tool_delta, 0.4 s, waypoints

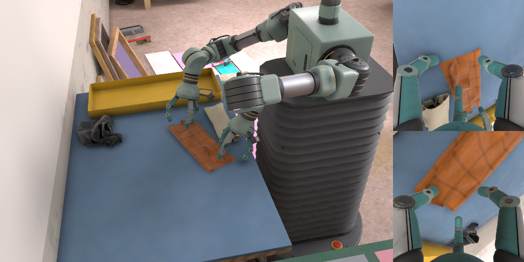R -102 921 1226, -24 86 -44, -60 -49 -64, 84, tips 0 -51 147, 43 25 147, -43 25 147. L 60 923 1036, -45 88 -19, -53 -43 -73, 84, tips 0 50 147, 43 -25 147, -43 -25 147. Base. Camera 961, -3 62 78, 100 5 0

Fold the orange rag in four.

R507512474499501500501t500500501i500501500m500500500 L492509477500500500501t500501500i500500500m499500500 B500500500
